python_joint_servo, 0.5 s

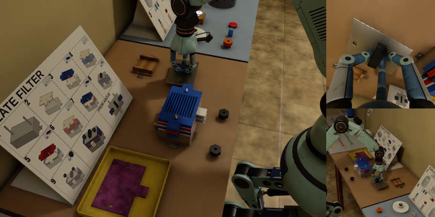R joints 16 22 102 4 46 -118, 455 -133 62, 0 0 -100, -16 99 0, 15, tips 0 -28 147, 11 6 143, -2 6 145. Torso joints 146. Camera 176 647 707, 29 -63 -72, -91 -42 0
arm.servo_j([0.278, 0.378, 1.772, 0.078, 0.797, -2.063])
arm.gripper.move(0.015)
arm.move_thumb(0.000, -0.028, 0.147)
arm.move_index(0.011, 0.006, 0.143)
arm.move_middle(-0.002, 0.006, 0.145)
torso.move(0.146)

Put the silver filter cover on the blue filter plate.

arm.servo_j([0.259, 0.249, 1.737, 0.049, 0.955, -2.017])
arm.gripper.move(0.000)
arm.move_thumb(0.000, -0.004, 0.136)
arm.move_index(0.009, -0.006, 0.140)
arm.move_middle(0.002, -0.013, 0.137)
